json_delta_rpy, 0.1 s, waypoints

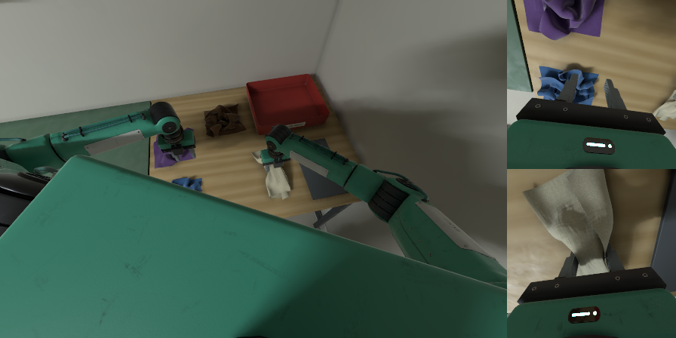R 528 66 25, 0 0 -100, 51 -86 1, 47. L 413 390 130, -1 1 -100, 49 -87 -1, 50. Base. Head 18 62. Camera 115 23 779, 44 14 -88, 31 -95 0

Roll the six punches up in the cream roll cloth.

{"right": {"position": {"x": -0.2, "y": 1.5, "z": 1.9}, "rotation": {"roll": -0.1, "pitch": -0.1, "yaw": -0.6}, "grip": 0.52}, "left": {"position": {"x": 0.0, "y": 0.1, "z": 0.1}}, "head": {"pan": -0.1, "tilt": 0.0}}
